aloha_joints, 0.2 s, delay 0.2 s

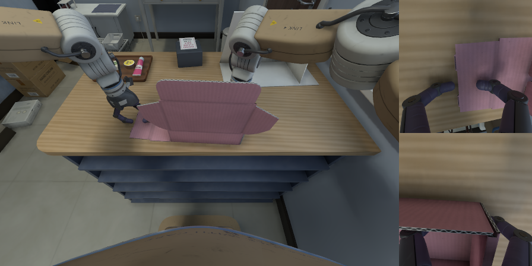R joints 103 -3 -121 53 -69 28 -118, 491 -115 860, 0 3 -100, -5 -100 -3, 47, tips 0 -31 130, 0 33 131. L joints 108 23 -122 81 -60 22 -123, 463 221 861, -1 -14 -99, -5 -99 14, 36, tips 0 27 130, 0 -26 130. Torso joints 452. Base. Head 0 54. Camera 98 1 1311, 58 0 -82, 0 -100 0
[1.885, 0.409, -2.127, 1.422, -1.048, 0.391, -2.144, 0.29, 0.000, 0.027, 0.130, 0.000, -0.026, 0.130, 1.796, -0.059, -2.106, 0.932, -1.198, 0.487, -2.059, 0.37, 0.000, -0.031, 0.130, 0.000, 0.033, 0.131, 0.452, 0.000, 0.000, 0.000, -0.001, 0.951]

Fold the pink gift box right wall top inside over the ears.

[1.885, 0.382, -2.110, 1.424, -1.054, 0.389, -2.114, 0.29, 0.000, 0.027, 0.130, 0.000, -0.026, 0.132, 1.788, -0.069, -2.116, 0.921, -1.198, 0.486, -2.060, 0.35, 0.000, -0.031, 0.132, 0.000, 0.029, 0.130, 0.452, 0.000, 0.000, 0.000, -0.001, 0.951]
